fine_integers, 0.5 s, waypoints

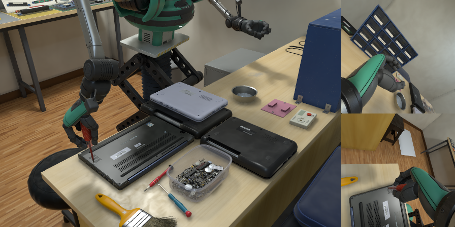R 205 -651 97, 9 21 -97, -81 -56 -19, 10, tips 15 32 124, 24 58 125, 6 56 125, -10 43 56, -22 42 51. L 363 211 207, 37 -93 -2, -93 -36 -3, 42, tips 15 -18 124, 23 -75 126, 6 -75 125, -10 -40 66, -21 -39 60. Base. Camera 765 -1092 584, -47 72 -51, 84 54 -2
20533,-65108,9701,-25876,13423,271,982,1541,3224,12406,2387,5808,12526,602,5604,12478,-984,4349,5584,-2158,4229,5051,36323,21124,20673,14873,-10492,14890,4179,1451,-1808,12450,2323,-7485,12555,588,-7489,12541,-1017,-4043,6612,-2140,-3876,5964,0,0,0

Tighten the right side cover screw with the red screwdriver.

20613,-65105,9577,-29288,2420,1328,57,1792,4824,11902,2173,4800,12156,606,5390,12362,-994,4358,5571,-2118,4236,5049,36320,21126,20671,14873,-10494,14887,4202,1455,-1816,12451,2321,-7490,12553,586,-7495,12537,-1022,-4052,6563,-2108,-3878,5962,1,4,3
